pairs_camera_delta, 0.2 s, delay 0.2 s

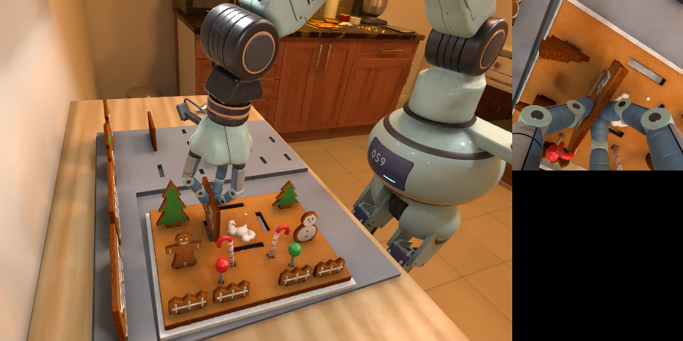R -72 42 534, -21 79 58, 92 -4 39, 5, tips 0 -13 147, 7 7 144, -7 6 144. Base. Camera 447, 10 -83 -55

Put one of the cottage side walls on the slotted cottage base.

position x=-1 y=+2 z=+2 rotation rx=-0.3 ry=-0.4 rz=+0.7 grip=-5 thumb thumb_x=+0 thumb_y=+9 thumb_z=-4 index index_x=-4 index_y=-5 index_z=-3 middle middle_x=+3 middle_y=-4 middle_z=-2 | base forward=+0 left=+0 turn_left=+0.0
